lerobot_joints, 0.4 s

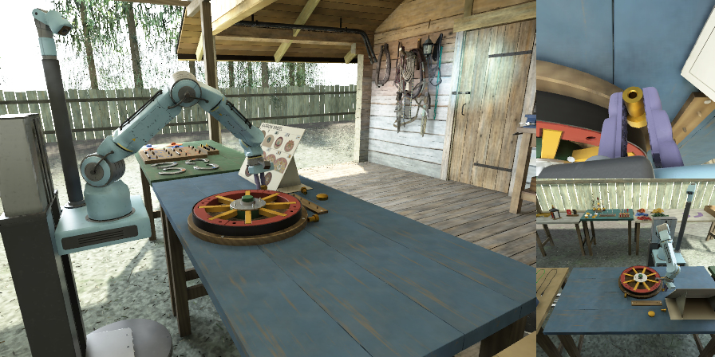R joints 29 45 32 96 -61 57 -95, 610 -121 51, 6 -20 -98, 96 27 0, 15. Torso joints 509. Base. Camera 94 -1268 413, 42 87 -25, 90 -44 -3
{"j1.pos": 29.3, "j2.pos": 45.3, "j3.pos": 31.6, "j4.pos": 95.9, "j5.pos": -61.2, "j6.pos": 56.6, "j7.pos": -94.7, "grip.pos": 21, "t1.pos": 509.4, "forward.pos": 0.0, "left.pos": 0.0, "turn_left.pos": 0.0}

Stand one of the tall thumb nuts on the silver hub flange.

{"j1.pos": 18.5, "j2.pos": 43.7, "j3.pos": 29.3, "j4.pos": 96.8, "j5.pos": -58.1, "j6.pos": 61.1, "j7.pos": -76.0, "grip.pos": 0, "t1.pos": 509.4, "forward.pos": 0.0, "left.pos": -0.2, "turn_left.pos": 0.0}
